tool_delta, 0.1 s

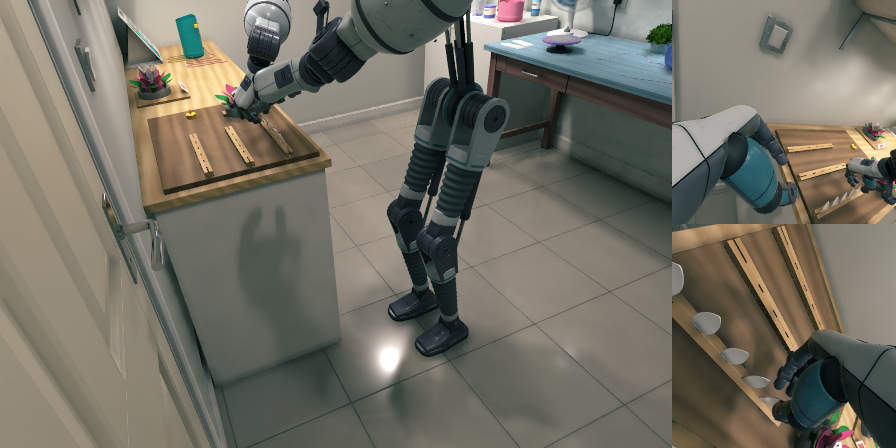R -285 510 1427, 12 78 62, -84 41 -35, 16, tips 21 40 153, 34 76 155, 9 76 154. L -148 318 995, -10 57 82, 96 -14 22, 16, tips 22 -32 153, 23 -83 155, 9 -55 92. Base. Camera 1398, -4 56 83, 100 7 0

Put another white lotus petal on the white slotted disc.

R500500515500500500501t500500500m500500500 L500500500500500500501t500500500i500500501m500500500 B500500500
